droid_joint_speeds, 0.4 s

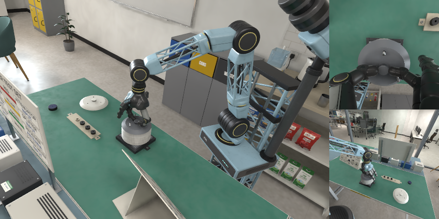R joints 4 9 -8 108 3 63 52, 602 -104 120, 0 2 -100, 41 -91 -2, 22, tips 0 -25 157, 30 99 175, 0 20 159, -30 98 175. Torso joints 291. Base. Camera 904 725 826, -39 -72 -57, -91 40 12

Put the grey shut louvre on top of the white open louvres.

[0.00, 0.01, 0.00, 0.01, 0.00, -0.02, 0.00, 0.95, 0.000, 0.000, 0.000, 0.000, 0.000, 0.000, 0.000, 0.000, 0.000, 0.000, 0.000, 0.000, 0.000, 0.000, 0.000, 0.000]
